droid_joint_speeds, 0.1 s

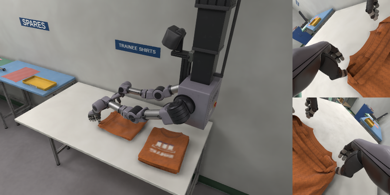R joints 54 -11 36 2 -58 -14, 727 -114 854, -6 0 -100, 93 35 -6, 32, tips 15 23 124, 23 70 125, 5 70 125, -13 71 122, -33 71 109. L joints 55 -10 34 3 -57 -15, 729 124 852, -6 0 -100, -93 35 6, 32, tips 15 -23 125, 23 -70 125, 5 -70 125, -13 -71 122, -33 -71 110. Torso joints 439. Base. Camera -249 1066 1900, 42 -73 -53, -86 -51 2

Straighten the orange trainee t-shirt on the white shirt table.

[-0.04, 0.00, 0.09, -0.02, 0.10, -0.03, 0.67, 0.000, 0.000, 0.000, 0.000, 0.000, 0.000, 0.000, 0.000, 0.000, 0.000, 0.000, 0.000, 0.000, 0.000, 0.000, -0.10, -0.01, 0.20, -0.03, 0.12, -0.05, 0.67, 0.000, 0.000, 0.000, 0.000, 0.000, 0.000, 0.000, 0.000, 0.000, 0.000, 0.000, 0.000, 0.000, 0.000, 0.000, 0.000, 0.000, 0.000, 0.00]
